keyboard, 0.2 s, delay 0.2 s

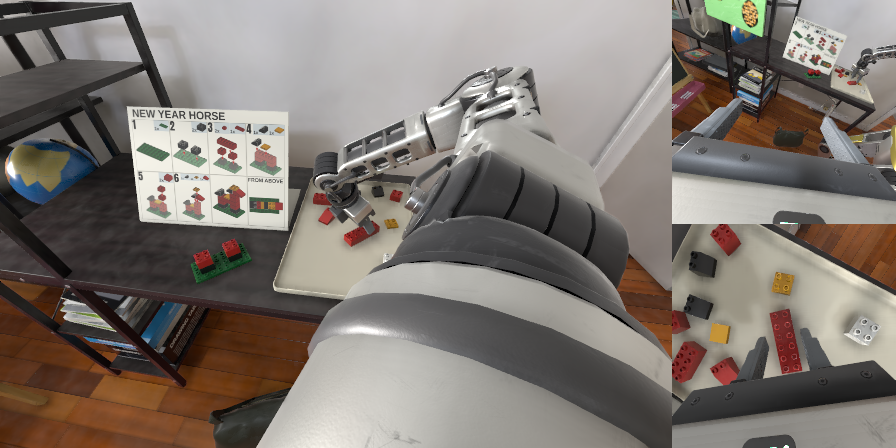R 68 473 518, 38 88 27, 58 0 -82, 46. L -436 248 -303, -9 34 94, 99 -4 11, 110. Base. Head -62 43. Camera 524, 0 68 74, 100 0 0

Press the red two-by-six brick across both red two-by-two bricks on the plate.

R> f4
